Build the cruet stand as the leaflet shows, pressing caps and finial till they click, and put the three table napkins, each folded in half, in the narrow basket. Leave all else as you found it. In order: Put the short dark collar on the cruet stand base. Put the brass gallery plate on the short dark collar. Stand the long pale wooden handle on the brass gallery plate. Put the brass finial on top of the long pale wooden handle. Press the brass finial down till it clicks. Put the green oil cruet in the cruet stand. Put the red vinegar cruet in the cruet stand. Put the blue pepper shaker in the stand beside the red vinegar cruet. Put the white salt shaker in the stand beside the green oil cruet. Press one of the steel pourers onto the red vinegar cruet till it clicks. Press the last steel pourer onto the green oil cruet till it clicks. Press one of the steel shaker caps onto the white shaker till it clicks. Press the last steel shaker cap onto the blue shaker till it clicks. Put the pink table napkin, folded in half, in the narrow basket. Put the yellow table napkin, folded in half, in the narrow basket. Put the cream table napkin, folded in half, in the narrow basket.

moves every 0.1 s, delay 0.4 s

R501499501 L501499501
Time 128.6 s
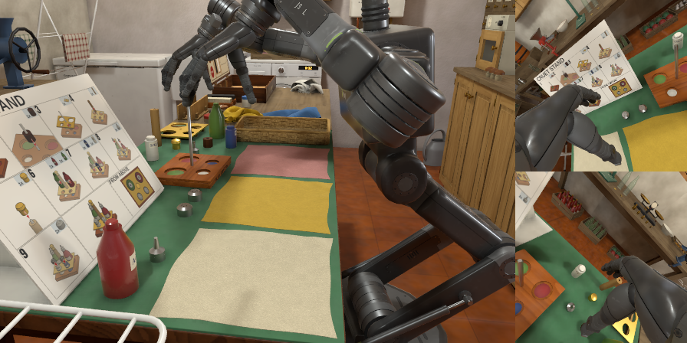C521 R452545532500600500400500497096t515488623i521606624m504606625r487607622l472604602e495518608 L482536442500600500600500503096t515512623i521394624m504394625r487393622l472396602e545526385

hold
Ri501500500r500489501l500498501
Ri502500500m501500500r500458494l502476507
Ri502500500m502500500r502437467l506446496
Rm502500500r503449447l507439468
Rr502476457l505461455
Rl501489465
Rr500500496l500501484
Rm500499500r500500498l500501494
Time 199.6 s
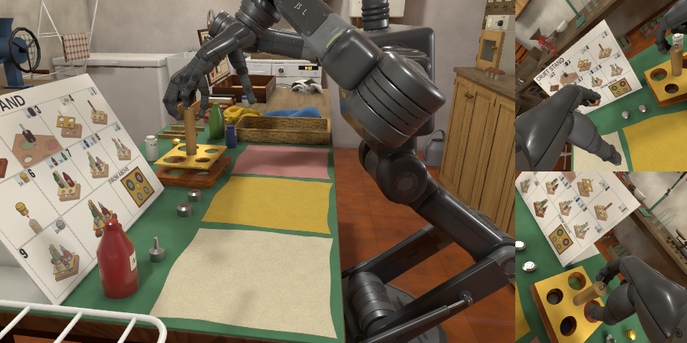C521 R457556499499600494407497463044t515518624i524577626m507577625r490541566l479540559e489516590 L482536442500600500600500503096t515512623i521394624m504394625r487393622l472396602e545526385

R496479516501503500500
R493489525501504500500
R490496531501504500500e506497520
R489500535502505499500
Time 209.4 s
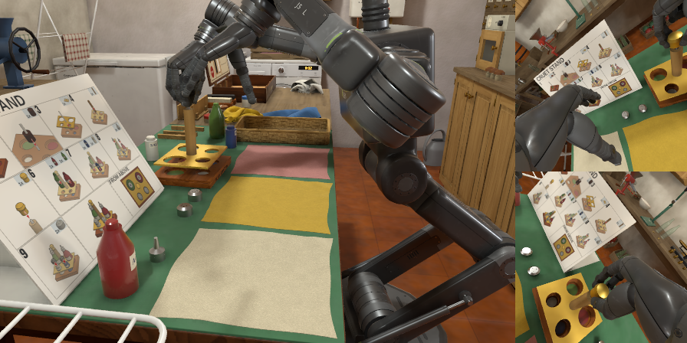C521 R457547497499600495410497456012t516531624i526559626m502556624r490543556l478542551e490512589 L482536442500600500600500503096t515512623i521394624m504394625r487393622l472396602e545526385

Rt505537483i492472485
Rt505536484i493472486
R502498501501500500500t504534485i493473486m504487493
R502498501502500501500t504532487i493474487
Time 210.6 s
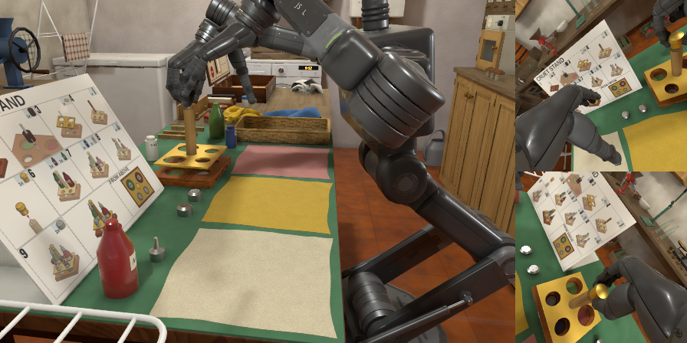C521 R457547497498600497410497456014t513530624i525559626m506559626r490543556l478542551e490512588 L482536442500600500600500503096t515512623i521394624m504394625r487393622l472396602e545526385

Ri499479491m500492496
R501501501i495478490
R501501501t507529489i494477489m500490495
R502501501t507530489i494476489m499489495
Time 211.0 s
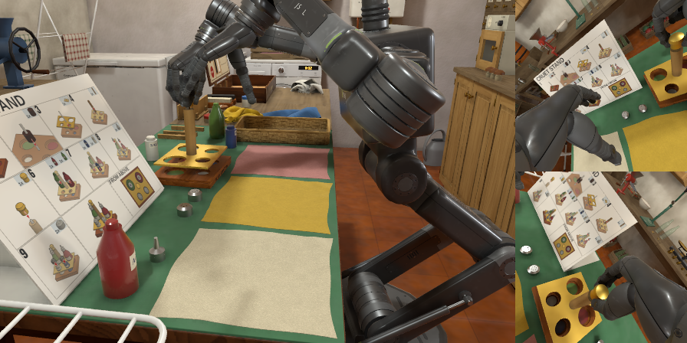C521 R457547497498600497410497456015t514529624i523559626m506558626r490543556l478542551e490512588 L482536442500600500600500503096t515512623i521394624m504394625r487393622l472396602e545526385

Ri491477489
R501501501t508530489
R501501501
R501501501
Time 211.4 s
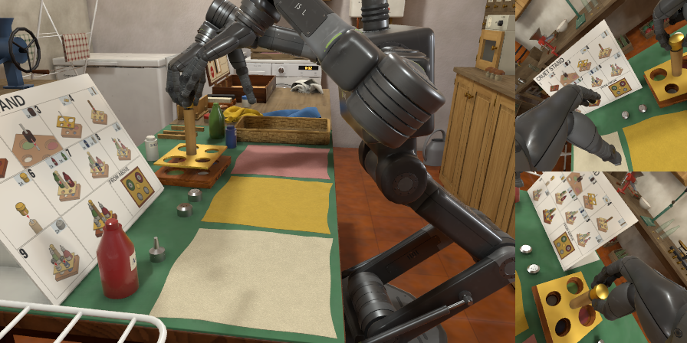C521 R457548497498600497410497456013t513530624i528556626m507559626r490543556l478542551e490512588 L482536442500600500600500503096t515512623i521394624m504394625r487393622l472396602e545526385

hold
R501502501
Rt509530489m500488495
R501503501
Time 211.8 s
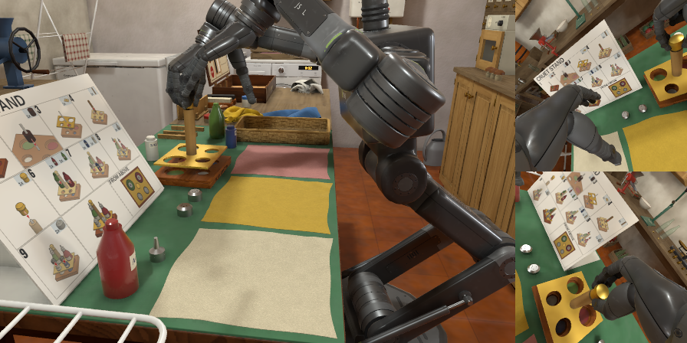C521 R457549497498600497410497456013t513530624i526557626m506559626r490543556l478542551e490513588 L482536442500600500600500503096t515512623i521394624m504394625r487393622l472396602e545526385

R501499501
hold
hold
hold
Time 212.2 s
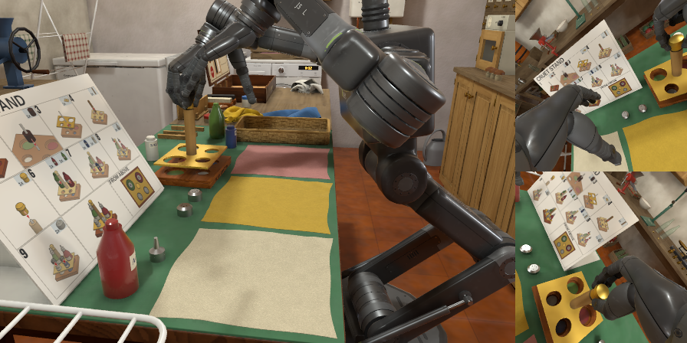C521 R457549497498600497410497456013t513530624i526557626m506559626r490543556l478542551e490513588 L482536442500600500600500503096t515512623i521394624m504394625r487393622l472396602e545526385

hold
hold
hold
R502500501499500500500
R501500501498500500500
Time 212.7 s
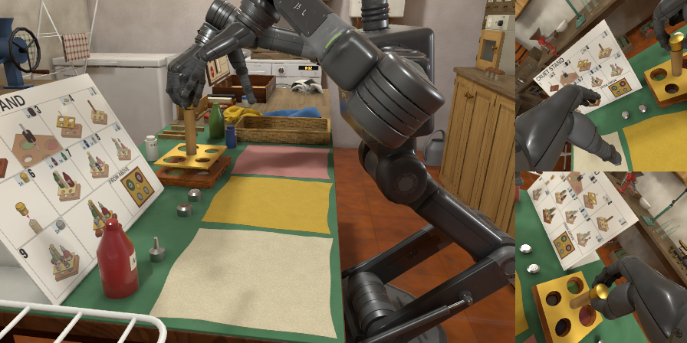C521 R457549497499600497410497456013t515530625i526557626m506558626r490543556l478542551e490513588 L482536442500600500600500503096t515512623i521394624m504394625r487393622l472396602e545526385

R501501501t508530489m500490495
hold
R501502501
hold
R502503501
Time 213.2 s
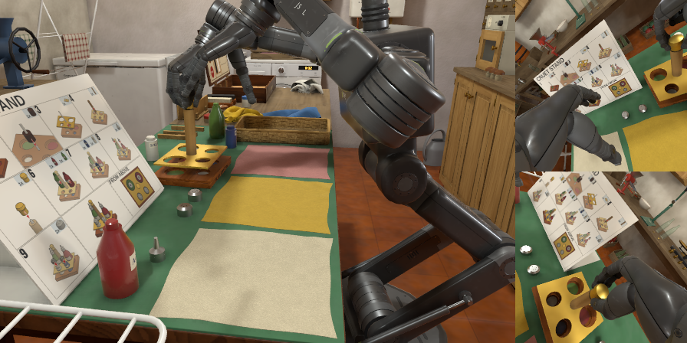C521 R457549497499600495410497456013t515530625i526557626m506558626r490543556l478542551e490513589 L482536442500600500600500503096t515512623i521394624m504394625r487393622l472396602e545526385

hold
R502504500
hold
R502505501
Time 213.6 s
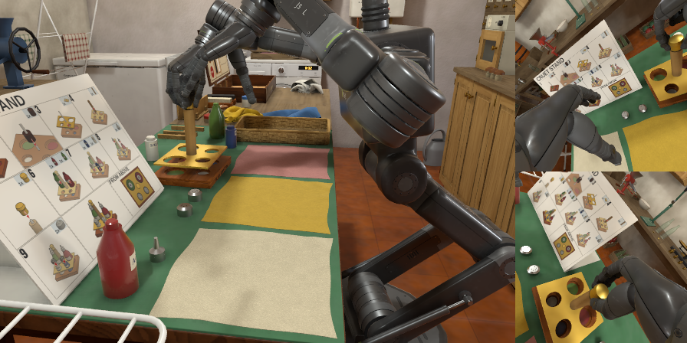C521 R457549497498600495410496456013t516529625i526557626m507558626r490543556l478542551e490514589 L482536442500600500600500503096t515512623i521394624m504394625r487393622l472396602e545526385

hold
R502506500m499492496
hold
R502507501
hold
R502507501
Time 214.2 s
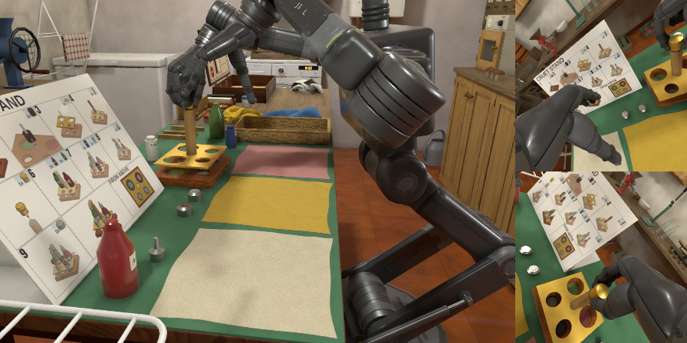C521 R457549497498600495410496456013t517529625i526557626m507557625r490543556l478542551e490514589 L482536442500600500600500503096t515512623i521394624m504394625r487393622l472396602e545526385

hold
R502508501
hold
hold
R501506501
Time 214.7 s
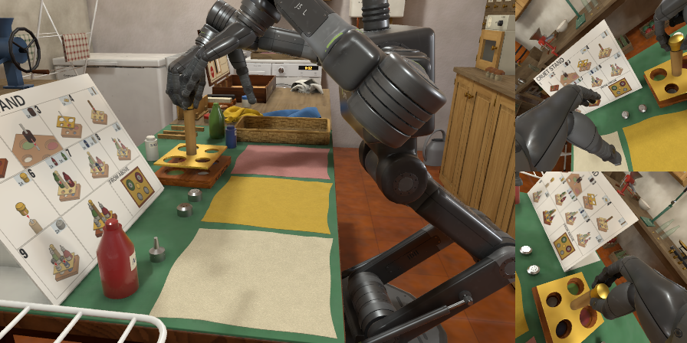C521 R457550497498600495411496456013t517530625i526557626m507557625r490543556l478542551e490514589 L482536442500600500600500503096t515512623i521394624m504394625r487393622l472396602e545526385

R501504500
R502502500
R502501501t504523492i494483492m500494498
R502501501t501508498i498494498m500498499
Rt500499500i501500500m500501500
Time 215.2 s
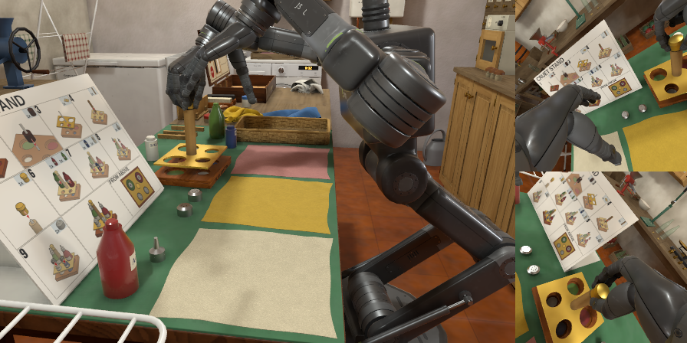C521 R457550497498600495411496456013t517529625i526557626m507557624r490543556l478542551e489514589 L482536442500600500600500503096t515512623i521394624m504394625r487393622l472396602e545526385

Rt500499500i501500500m500501500
Rt500498500i500501500m500502500
Rt500498500i500502500m500502500
Rt500495500i500506499m500506500r500499502l500499501
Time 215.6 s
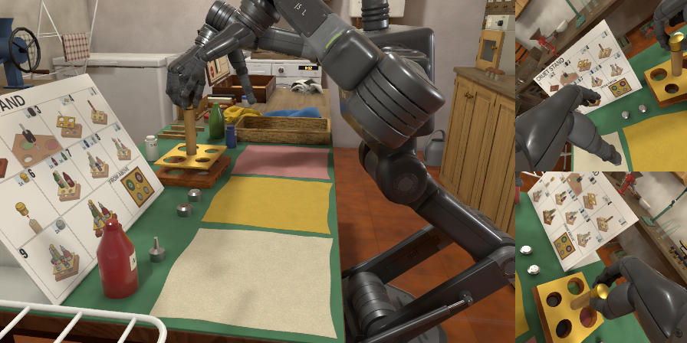C521 R457549497498600495410496456014t517529625i525558626m506558625r490543556l478542551e489514589 L482536442500600500600500503096t515512623i521394624m504394625r487393622l472396602e545526385

R501499501t499492499i499516498m500513500
Rt499492500i499515499m500516500r500500505l501498505
Rt499496500i498509500m500510501r500499504l501499503
Rt499499500m500503500r500499507l501499506
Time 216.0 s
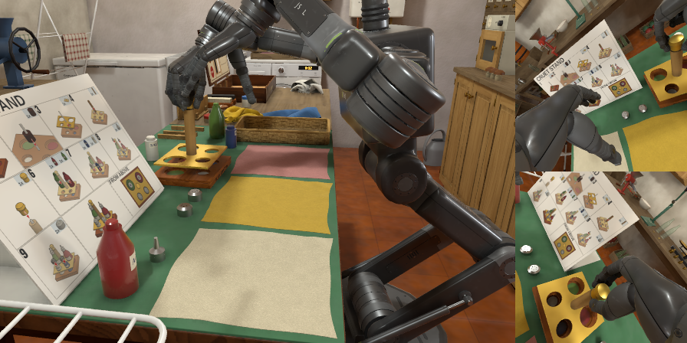C521 R457550497498600495410496456019t517526625i526560626m506560625r490543556l478542551e489514589 L482536442500600500600500503096t515512623i521394624m504394625r487393622l472396602e545526385

Rm500499500
Rr500499504l500499504
Rr500500502
hold
